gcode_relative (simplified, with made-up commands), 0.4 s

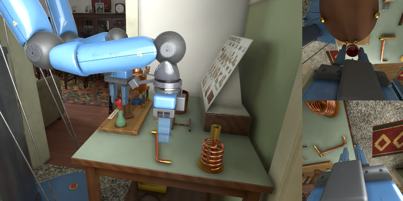R 541 -342 905, 0 0 -100, -26 -97 0, 28. L 399 -84 906, 0 0 -100, 88 -48 0, 39. Base. Camera 473 -802 1176, 6 93 -35, 100 -6 2

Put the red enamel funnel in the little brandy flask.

T2 G91 G1 X0.6 Y0.1 Z-19.9 A0.5 B0.1 C0.0 S35.5
